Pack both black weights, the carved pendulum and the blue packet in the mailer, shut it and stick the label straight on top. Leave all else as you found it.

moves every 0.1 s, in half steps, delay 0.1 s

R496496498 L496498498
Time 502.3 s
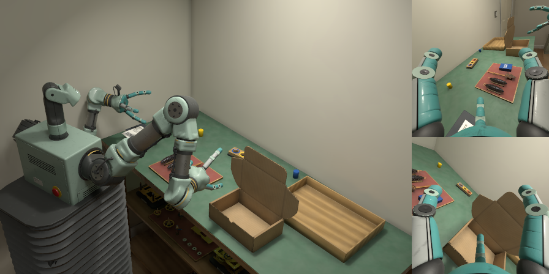C531 R512739588544514589590487458142t500418647i571541647m429541647e486668567 L434739700596509473477467408142t500582647i571459647m429459647e359794686

B499498499
B498492497
B496484495
B494476492
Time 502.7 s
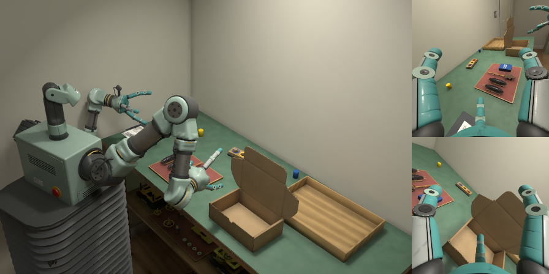C531 R512738586544514589590487457142t500418647i571541647m429541647e487668565 L435739698596508473477467409142t500582647i571459647m429459647e360794685

R505502494 L505496494 B492468489
B490460487
R502500496 B488453485
B486447482
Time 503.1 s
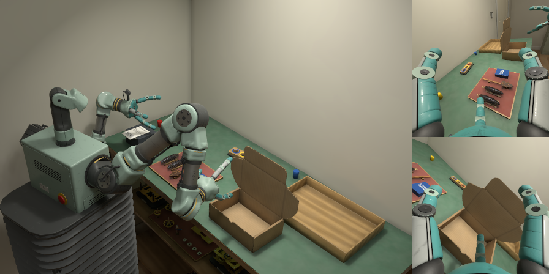C531 R522738571547514587588487455142t500418647i571541647m429541647e495668553 L449739685595509470474467409142t500582647i571459647m429459647e372794676

B485442480
B484438479
B483434478
B482432477
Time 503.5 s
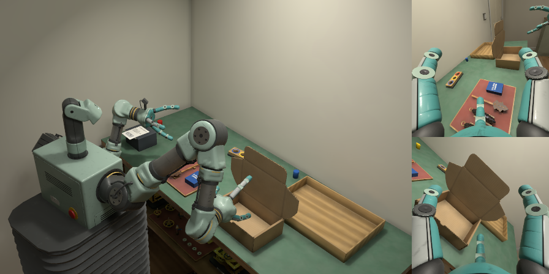C531 R538738544552514584585487450142t500418647i571541647m429541647e509668528 L471739662593509464469467411142t500582647i571459647m429459647e392794658

B481430477
B481430476
B482430476
B482432477
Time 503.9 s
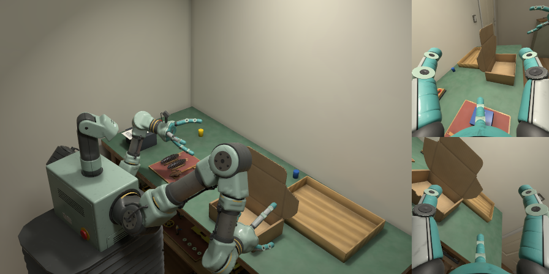C531 R556739505558514580581488443142t500418647i571541647m429541647e527668489 L498738629590509457462467414142t500582647i571459647m429459647e422794628

B483434478
B484438479
B485443481
B486448483
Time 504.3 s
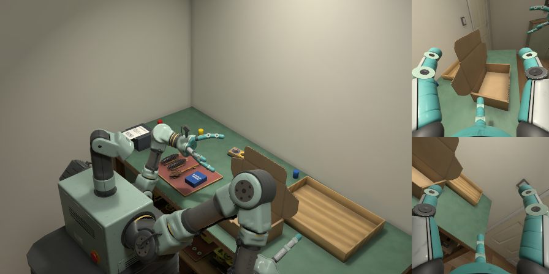C531 R567739478562514577578488439142t500418647i571541647m429541647e536668467 L516739604588509452458467416142t500582647i571459647m429459647e438794611

B488454484
B490461486
B492468489
B494476492
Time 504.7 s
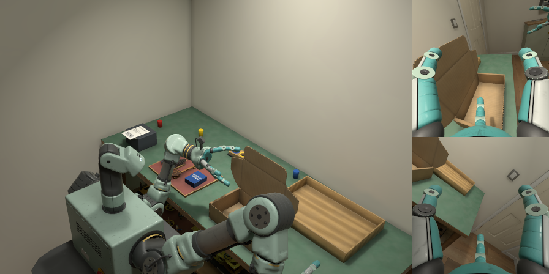C531 R575739456565514574576488436142t500418647i571541647m429541647e544668444 L529739584585509449454467418142t500582647i571459647m429459647e452794593

B496484495
B498492498
hold
hold
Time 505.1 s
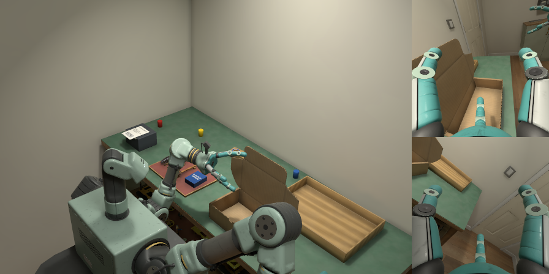C531 R577739449566514574575488435142t500418647i571541647m429541647e547668436 L533739577585509448453467418142t500582647i571459647m429459647e457794586

hold
hold
hold
hold
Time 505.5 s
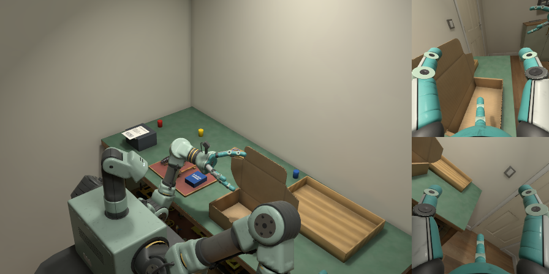C531 R577739449566514574575488435142t500418647i571541647m429541647e547668436 L533739578585509448453467418142t500582647i571459647m429459647e457794585

hold
hold
R494498493493500506500t500502501i498499501m502499501 L493496506497500505500
R490498482485500513500t500509503i488493504m512493504 L491496511495498511500t500499500i499501500m501501500
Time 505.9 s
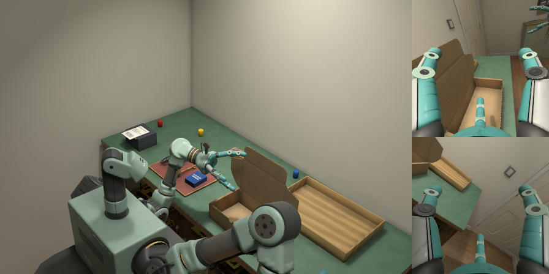C531 R577739449566514573575488435142t500418647i571541647m429541647e547668436 L533739578585509448453467418142t500582647i571459647m429459647e457794585

R482498467473498525500t500504501i497498501m503498501 L482492525490498522500t500495502i493504503m507504503
R473496459461498537500t500510503i486492504m514492504 L473492538484496535500t500497500i497502500m503502500
R459490450448500551500t500498498i503502497m497502497 L463488556477496549500t500494502i492505503m508505503
R449482448438504562500t500499498i502501497m498501497 L456486566473494558500t500485503i481511504m519511504e477424584
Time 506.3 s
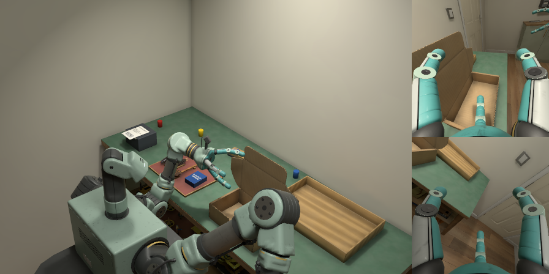C531 R574739443561538569577489438126t500427650i561535650m439535650e547666446 L530738582584518448460454420139t500578647i566462648m434462648e456790591

R440472448432506570500t500498497i504502496m496502496 L453486573470492565500t500498499i500500499m500500499e473412587
R437464451429510573500t500504499i499500499m501500499 L450486574468490569500t500494501i492504501m508504501e469408581
R432456456428512575500t500506500i497498500m503498500 L451490572470484570500t500506497i508495496m492495496
R431448459428512575500t500510501i489494502m511494502 L451490572471480568500t500498500i498501500m502501500e447406572
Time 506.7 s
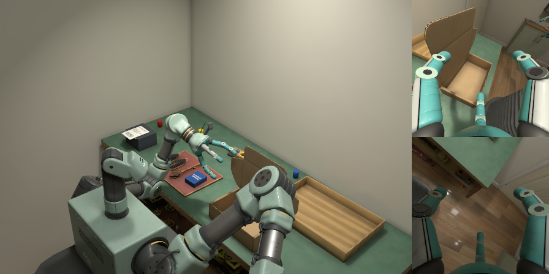C531 R563736433538583542578496437130t500427647i563536647m437537647e550672472 L522737595574540446488429430120t500570649i558467650m442467650e451776606

R430440466429514577500t500519502i475486502m525486502 L454496571472474564500t500485500i482510500m518510500e439410566
R429430472429516577500t500501499i498499499m502499499 L454498571473468563500t500497499i501500498m499500498e436412558
R431420482430518580500t500496499i504502498m496502498 L456504568476462562500e441418547
R435408492433520579500t500494498i507504498m493504498 L455506565479458561500t500498499i503498499m497498499e445420538
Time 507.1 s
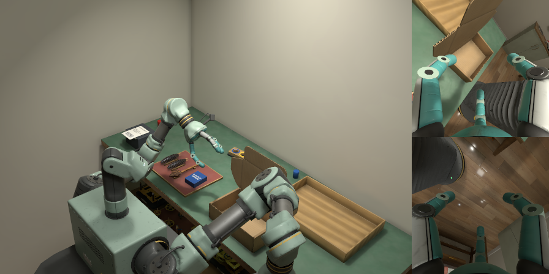C531 R550726426495600498572502431103t500438648i550529648m450529648e554686491 L514737608563559449529421445108t500564648i552470649m448470649e441760618

R441400504436524581500t500502499 L457508564482454558500t500500499i502499498m498499498e446422532
R445392514439528580500t500508500i491494500m509494500 L458508562485450557500t500495500i492505500m508505500
R450386528443532581500t500519500i477486499m523486499 L459512560486448555500t500501499i500500499m500500499e460430519
R452380537448538579500t500505500i497498500m503498500 L459514560485446552500t500493500i494503500m506503500e469434514
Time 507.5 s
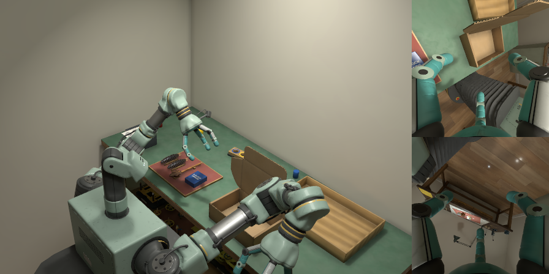C531 R538707426447578466559505419101t500440647i550528647m450528647e556701500 L506740620552574458568434468108t500563647i553470647m447470647e430746624

R451378548456548577500t500507500i494497500m506497500 L460514559486444549500t500499500i501499500m499499500e466438511
R450378556462558573500t500497500i507504500m493505500 L460514559487440547500t500496500i494504500m506504500e474444508
R449380562472570564500 L461514557489438543500t500501500i501499500m499499500e475448506
R453384569480580557500t500499500i502502500m498501500e526518457 L461516557490434541500t500496500i493504500m507504500e481456502
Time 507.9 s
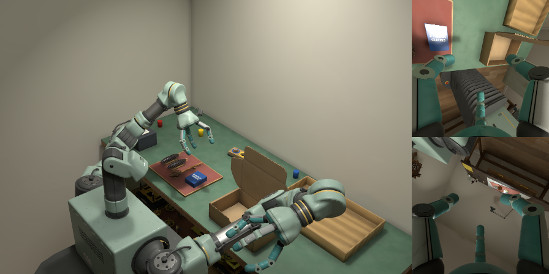C531 R528684436411535471531501405087t500447647i544525647m456526647e560711499 L499743632541585467591458502101t500560647i550471647m450471647e424736626

R467392575488588545500t500502500e548514401 L463516556493434539500t500499500i501499500m499499500e484458501
R484404583491592533500t500504500i497499500m503498500e551520380 L461520555494432537500t500495500i493504500m507504500e489466499
R507420589493594521500t500504499i495497499m505497499 L463520556495430535500t500499500i501499500m499499500e487466499
R527434590494592508500t500513498i484490497m516491497 L465518552494428532500t500496500i494504499m506504499e492470498
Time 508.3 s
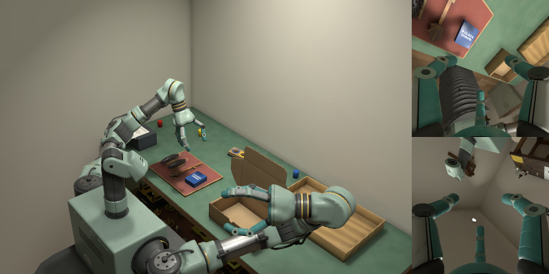C531 R523665452402509520480493402087t500449647i544526647m456526647e568714484 L492747642531592476589481542094t500556647i547473647m453473647e420728627

R547452590495590496500t500502500i498498500m502499500 L465520552495428531500t500499500i501499500m499499500e497478497
R563468588494586484500t500511499i488493498m513493498 L464522554496428527500t500496500i494504499m506504499e501482498
R579486587491578472500t500499501i504502501m497502501 L464520554497426525500t500498500i501499500m499499500e503480499
R588500587489570462500t500502501i501501501m499500501 L464518554498426523500t500496500i494504500m506504500e507484499
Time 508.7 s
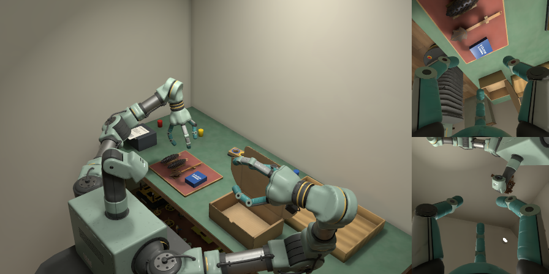C531 R533657471426513566433491426063t500458646i533519646m467519646e573714460 L485752652522596485563498577087t500554647i544475647m456475647e418724627

R595524590486558449500t500499501m496502501 L464520554496424522500t500498500i501499500m499499500e508482497
R598544589484546440500t500503500i499499500m501499500 L464524554497424521500t500497500i499500500m501500500e511492496
R599564585479530431500t500505499i493496499m507496499 L464520554499424517500i501499500m499499500e510494498
R595580575475516429500t500504500i497498500m503498500 L465524552501424516500t500497500i499501500m501501500e511494501
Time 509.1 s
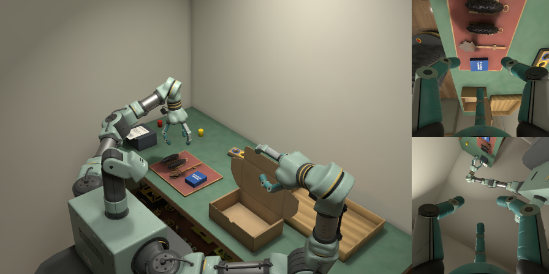C531 R551663488459538583412509453066t500459647i536521647m465520647e572710440 L479755662514599491521506598084t500550647i543475647m457475647e418721626

R590596559471500429500t500506499i493496499m507496499 L466522550502424514500t500496499i494504499m506504499
R585608541471488434500t500514497i484491495m516491495 L466522550502424514500t500497500i497502500m503502500
R578622523473476439500t500502500i497498500m503498500 L467524548502426514500t500492499i491505499m509505499
R574628512477468445500t500508498i490494497m510494497 L468524545503430512500t500497500i499501500m501501500
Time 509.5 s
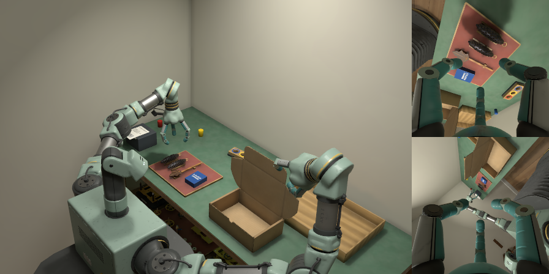C531 R568681499480564574422536448041t500470645i524514644m477514644e570708433 L473760672508600497474505596075t500546646i539478646m461478646e419720626

R568632509484462453500t500497502i505503503m495503503 L473528538502440510500t500495499i493504499m507504499
R565636512493458457500t500501501i502501502m497502502 L477532531502450510500t500500501i500500501m500500501
R556636526502456461500t500500501i499500501m500500501 L483538523501464507500t500497500i495503500m505503500
R548634540511454466500t500500501i501501501m499501501e508590497 L489542515502474505500t500498501i499500501m501500501
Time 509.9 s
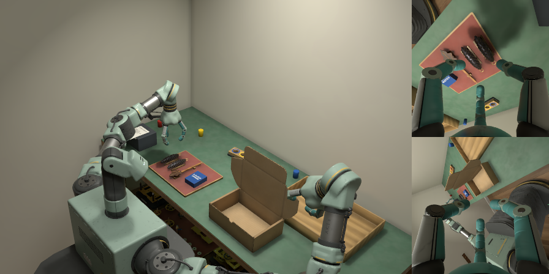C531 R581706501484575564449550429044t500470646i525515646m475515646e570716427 L468766679502600499441501581065t500542646i534480646m465480646e423722626

R540628560521458468500 L493546506t500495499i493504499m507504499e509524504
R533624577530462472500 L495548502500494500500t500488498i486508496m514508496
R522606585534470478500 L498540499t500498500i498501500m502501500
R513590581534478485500e502594529 L497536497t500500501i504498501m496498501
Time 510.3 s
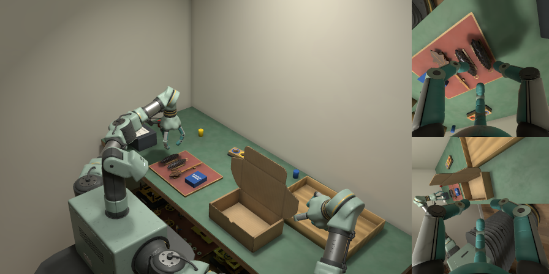C531 R588729513481569569479566428044t500469647i526515647m474515647e571732427 L467774681500600500434500575045t500533645i525486645m475486645e424726626

R507564565529486489500e500578529 L497524497t500503501
R502544547523492493500e498562523 L497514497
R500520524
R498506510
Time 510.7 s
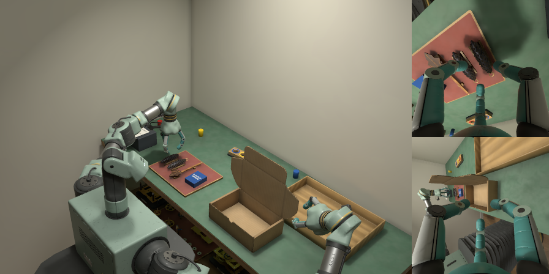C531 R590740524478558578490578439044t500469647i526515647m474515647e571746431 L467779681500600500434500575055t500536646i531482646m469482646e422729626

hold
L498498499
hold
hold
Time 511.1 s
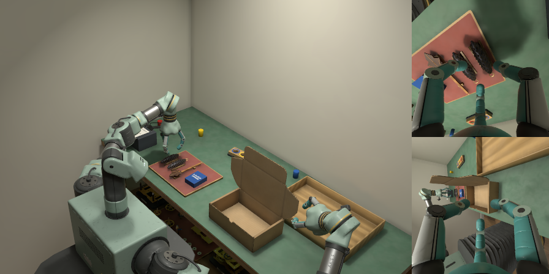C531 R590741525478558579490579439044t500469647i526515647m474515647e571748431 L467779681500600500434500575056t500536646i531482646m469482646e422730627

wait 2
R497496497 L498496495
R495496496 L496494494
hold
R497496497
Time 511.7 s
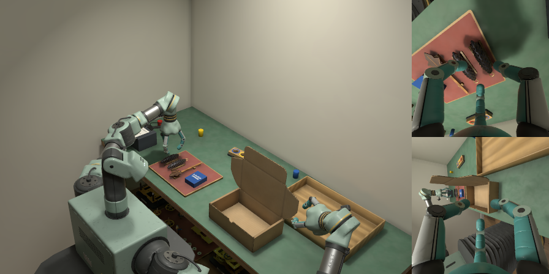C531 R590741525478558579490579439044t500469647i526515647m474515647e571748431 L467779681500600500434500575056t500536646i531482646m469482646e422730627

hold
hold
hold
L499510497
L500526496500502500500
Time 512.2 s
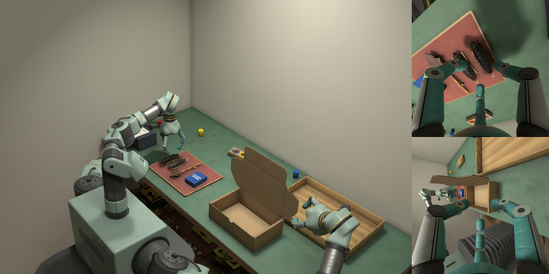C531 R590741525478558579490579439044t500469647i526515647m474515647e571748431 L467779681500600500434500575056t500536646i531482646m469482646e422729627

L500546496
L499556497502504501500
L497556497
L497550497
